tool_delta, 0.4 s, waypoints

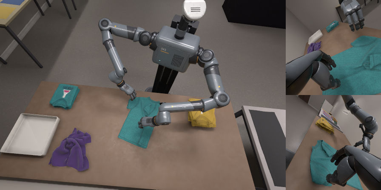R -28 966 540, 10 99 -7, 85 -12 -51, 39, tips 17 19 124, 26 74 125, 6 74 125, -15 74 121. L 98 955 300, 7 100 2, 99 -7 -9, 38, tips 17 -19 124, 26 -74 125, 6 -74 125, -15 -75 121. Base. Camera 1085, 6 87 49, 100 -7 0

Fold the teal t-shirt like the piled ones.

R499494503502500500501t500499500i500501500m500500500r500500500 L480350508500500502498t500498500i500502500m500501500r500502500 B500500500
